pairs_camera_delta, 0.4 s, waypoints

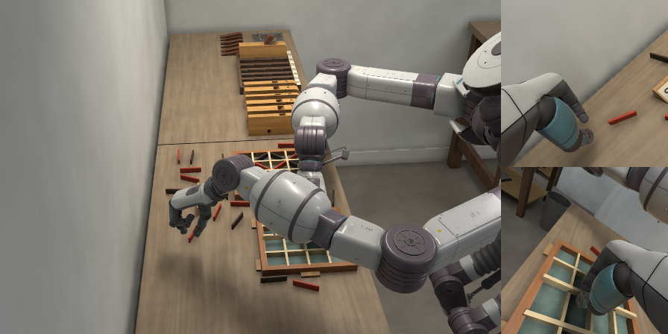R 176 179 1659, -1 86 50, -6 50 -86, 0, tips 22 45 153, 25 67 155, 9 55 84. L -161 167 1607, -5 82 57, 98 14 -11, 5, tips 21 -40 153, 23 -76 155, 9 -54 92. Base. Camera 1109, -2 -83 -55

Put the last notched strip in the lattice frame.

R: position x=+0 y=+4 z=+2 thumb thumb_x=+1 thumb_y=+5 thumb_z=-1 index index_x=+1 index_y=-5 index_z=-2 middle middle_x=+0 middle_y=+0 middle_z=+0 | L: position x=+0 y=-1 z=+10 grip=-1 thumb thumb_x=+0 thumb_y=+0 thumb_z=+0 index index_x=+0 index_y=+0 index_z=+0 middle middle_x=+0 middle_y=+0 middle_z=-1 | base forward=+0 left=+0 turn_left=+0.0
